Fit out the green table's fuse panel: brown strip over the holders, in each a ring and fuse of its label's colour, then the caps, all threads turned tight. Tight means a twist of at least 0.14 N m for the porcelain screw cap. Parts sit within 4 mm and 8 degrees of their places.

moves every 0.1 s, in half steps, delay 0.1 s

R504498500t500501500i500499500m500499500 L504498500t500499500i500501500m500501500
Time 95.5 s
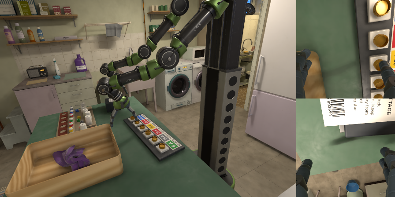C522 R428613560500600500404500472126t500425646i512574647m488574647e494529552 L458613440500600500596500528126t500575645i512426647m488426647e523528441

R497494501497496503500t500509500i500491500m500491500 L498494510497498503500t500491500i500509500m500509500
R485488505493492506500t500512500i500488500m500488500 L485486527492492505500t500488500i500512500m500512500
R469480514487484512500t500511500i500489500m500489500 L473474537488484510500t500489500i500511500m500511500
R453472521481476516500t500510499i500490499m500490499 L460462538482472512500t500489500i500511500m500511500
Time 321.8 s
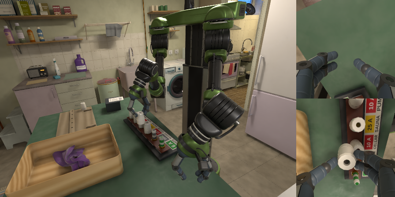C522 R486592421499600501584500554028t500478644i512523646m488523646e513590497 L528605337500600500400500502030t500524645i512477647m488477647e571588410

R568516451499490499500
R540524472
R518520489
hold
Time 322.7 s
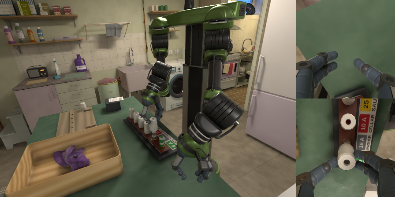C522 R500596410500600500580500560028t500478644i512523646m488523646e519587493 L527605337500600500400500502030t500524645i512477647m488477647e571588410

R502548510
R502554507
R502550504
R500540503
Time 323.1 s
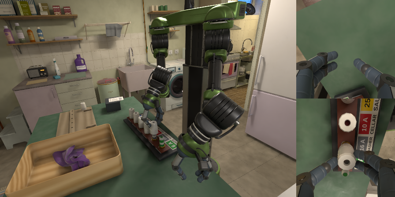C522 R500602411500600500580500560028t500478644i512523646m488523646e519590497 L527605337500600500400500502030t500524645i512477647m488477647e571588410

R500530503
R500524503
R500514503
hold
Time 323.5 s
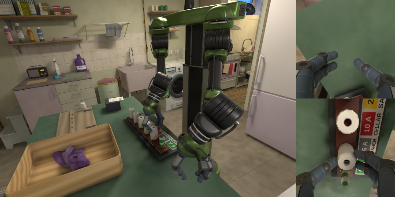C522 R500609411500600500580500560028t500478644i512523646m488523646e519592499 L528605337500600500400500502030t500524645i512477647m488477647e571588410

hold
R502500504500534500500
R502500504500568500500
R502500504501594501500
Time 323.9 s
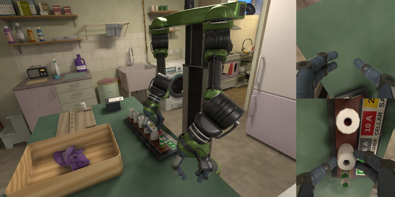C522 R500609411500600500582500557028t500477645i512523646m488523646e519592499 L528605337500600500400500502030t500524645i512477647m488477647e571588410

R500500503501598501500t500509497i500493498m500494499
R500498503501572501500t500503499i500498499m500498499
Rt500499500i500501500m500501500
R500496503t500498500i500502500m500502500
